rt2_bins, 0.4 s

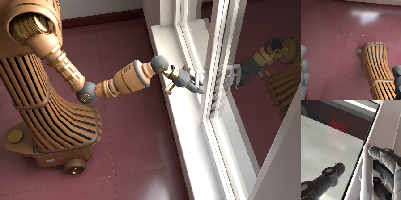R 721 -439 1052, 72 -19 -67, -17 89 -43, 40, tips 0 -19 145, 23 36 150, 0 39 150, -23 20 148. L 436 375 1223, 0 0 -100, 0 -100 0, 126, tips 0 76 145, 23 -74 147, 0 -74 147, -23 -74 147. Camera 368 -1436 2415, 8 58 -81, 98 -17 -3

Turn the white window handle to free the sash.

0 125 113 145 69 129 127 255 128 128 128 128 118 123 128 116 122 128 126 127 128 127 128 128 128 128 0 128 128 128 128 128 128 128 128 128 128 128 128
